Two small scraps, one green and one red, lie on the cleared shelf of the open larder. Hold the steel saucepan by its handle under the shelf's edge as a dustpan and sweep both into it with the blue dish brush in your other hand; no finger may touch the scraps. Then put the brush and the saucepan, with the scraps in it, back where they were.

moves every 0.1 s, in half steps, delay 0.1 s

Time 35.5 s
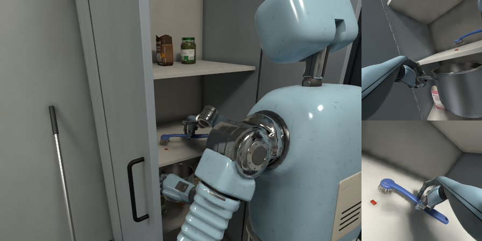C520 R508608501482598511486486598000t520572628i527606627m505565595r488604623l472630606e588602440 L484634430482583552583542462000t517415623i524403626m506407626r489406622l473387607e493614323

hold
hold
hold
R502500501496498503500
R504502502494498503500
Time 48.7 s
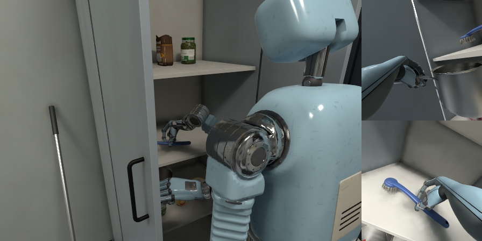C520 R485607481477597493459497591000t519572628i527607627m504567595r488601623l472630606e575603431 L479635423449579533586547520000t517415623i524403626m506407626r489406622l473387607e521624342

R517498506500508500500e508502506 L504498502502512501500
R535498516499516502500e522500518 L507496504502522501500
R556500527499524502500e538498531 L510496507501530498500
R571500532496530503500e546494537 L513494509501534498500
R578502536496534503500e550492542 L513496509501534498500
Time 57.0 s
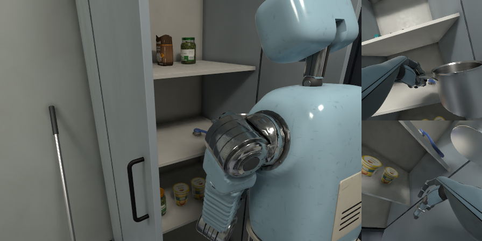C520 R575656462505599510495491599024t517552628i525619627m505567595r489620623l473630606e644617387 L549584462515580559551545426000t517415623i524403626m506407626r489406622l473387607e522620372

L492496507
L476498519501498498500e480492517
L457498536501494498500e447482538
L437498553503492499500e414468553
L425498563503492499500e397454555
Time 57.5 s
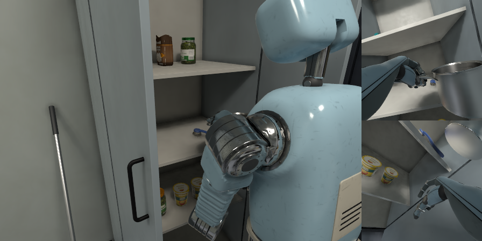C520 R575656462505599510495491599024t517552628i525619627m505567595r489620623l473630606e644617387 L543584468514580559552545427000t517415623i524403626m506407626r489406622l473387607e516618376

L420498567503490499500e410452544
L419496569503490499500e441462528
L419496569503490499500e461474518
L419496569503490499500e471478517
L419498570504490500500e475476518
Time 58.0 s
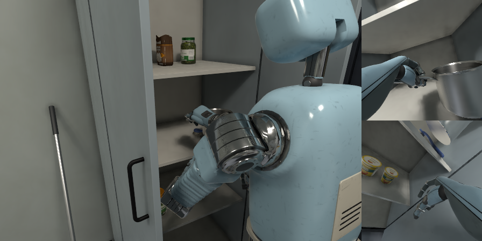C520 R575656462505599510495491599024t517552628i525619627m505567595r489620623l473630606e644617387 L521584487508580560558545432000t517415623i524404626m506407626r489406622l473387607e496608387

L419498569504490500500
L419498569504490500500
L419498569504490500500
L419498569504490500500e484466530
L422498568504490500500
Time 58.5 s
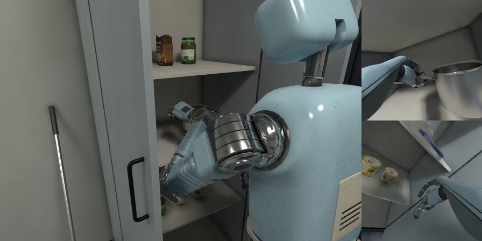C520 R575656462505599510495491599024t517552628i525619627m505567595r489620623l473630606e644617387 L498585507502579561563546438000t517415623i524404626m506407626r489406622l473387607e490601393

L424496564504490500500
L436498555503492499500
L452498541503494499500
L472498524
hold
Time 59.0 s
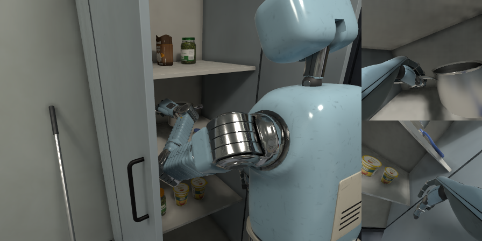C520 R575656462505599510495491599024t517552628i525619627m505567595r489620623l473630606e644617387 L481585522497579562567547443000t517415623i524403626m506407626r489406622l473387607e489592402

hold
hold
hold
L501496498
R501504498e494508486
R501510498e485516472 L501494498
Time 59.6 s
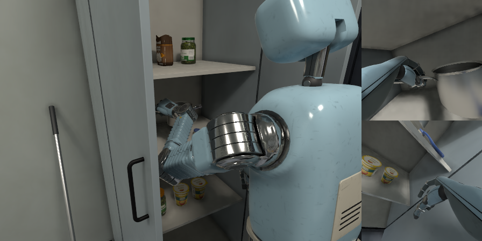C520 R575656462505599510495491599024t517552628i525619627m505567595r489620623l473630606e644617387 L480585522497579562567547443000t517415623i524404626m506407626r489406622l473387607e489591402

R501516498e484522469 Le492508507
R500520500e483524471 L501494498503500499500e491510509
R500526500500500500500e483528471 Le493518510
R501530498e482532473 Le494522512
R501532498e482536473 L501494498503500499500e493524514
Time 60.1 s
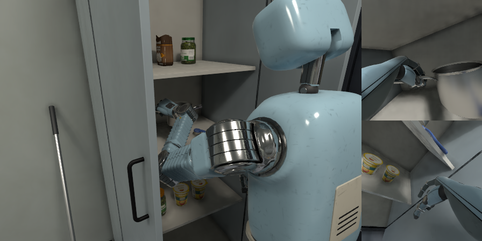C520 R575662462505599509495491599024t517552628i525619627m505567595r489620623l473630606e640623379 L481585522496578562567548443000t517415623i524404626m506407626r489406622l473387607e487594404

R501534498e482538475 Le492526516
R500538500e482538475 Le491526518
R500540500e481538476 L499494497e491526518
R501540498e481536476 Le493526519
R501540498500500500500e481536476 Le493526519
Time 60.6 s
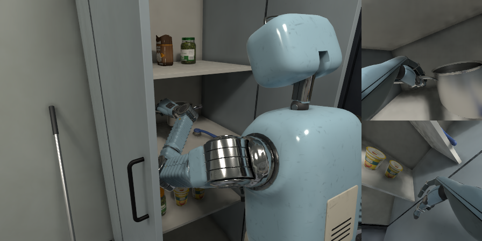C520 R575672462505599509495491599024t517552628i525619627m505567595r489620623l473630606e635633372 L481584522496578562567548444000t517415623i524404626m506407626r489406622l473387607e484601408

R500542500e480536478 Le492526520
R500542500e480536478 Le493526521
R501540498e480534478 Le493526521
R501536498e479534480 L501496498e493524523
R500534500e481534481 Le493524523
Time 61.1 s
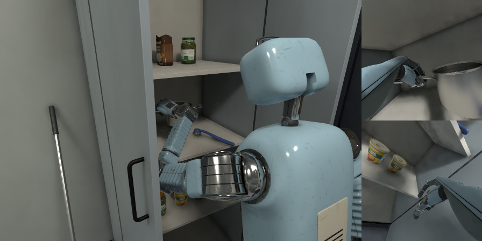C520 R575684462505599509495491599024t517552628i525619627m505567595r489620623l473630606e629643366 L480584522496578562567548443000t517415623i524404626m506407626r489406622l473387607e482609413

R500532500e480530483 Le495524522
R500526500e480524483 L501496498e496520521
R501522498e481518484 L501498498e496514516
R501518498e481512484 Le498512512
R500514500e481508485
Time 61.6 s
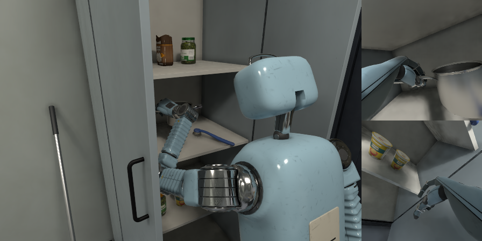C520 R575692462505599509495491599024t517552628i525619627m505567595r489620623l473630606e624650362 L480584522496578562567548444000t517415623i524404626m506407626r489406622l473387607e480614419

Re479504485 L503498499
hold
hold
hold
hold
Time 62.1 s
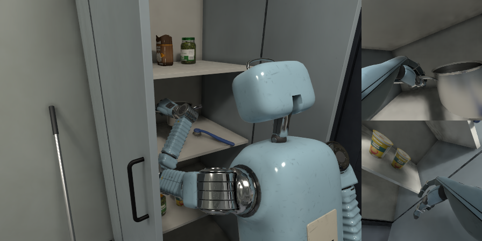C520 R575694462505599509495491599025t517552628i525619627m505567595r489620623l473630606e620651359 L481584523496578562567548444000t517415623i524404626m506407626r489406622l473387607e480616420

L491500509501506498500
L482500522501516498500
L472502537503524499500
L467504546504530497500
L464504551504534497500
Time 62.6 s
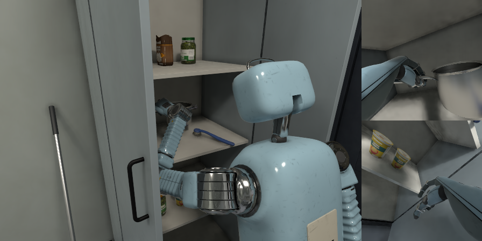C520 R575694462505599509495491599025t517552628i525619627m505567595r489620623l473630606e620651359 L477585528503579562561548436000t517415623i524404626m506407626r489406622l473387607e477614419

L462502552504534497500
L461502550504534497500
L462504548504534497500
L460512538504532497500
L455518526504528497500
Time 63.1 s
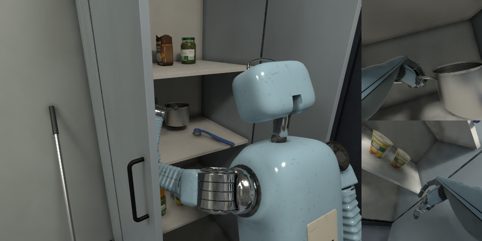C520 R575694462505599509495491599025t517552628i525619627m505567595r489620623l473630606e620651359 L469588542523579557537547420000t517415623i524404626m506407626r489406622l473387607e470604418

L451526515504526497500e508468515
L453534507504524497500e523476525
L471536503504516497500e521488520
L488530501
L498514499503500499500
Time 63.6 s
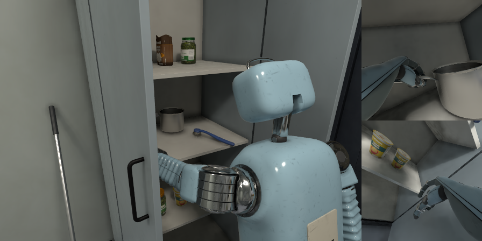C520 R575694462505599509495491599025t517552628i525619627m505567595r489620623l473630606e620651359 L459597546536578551518548414000t517415623i524404626m506407626r489406622l473387607e472595422

L501502498501500498500
hold
hold
L500502500498500499500t500495498i500503499m500501500r500499500l499500500
Lt500504502i500493501m500492502r500489501l499496500
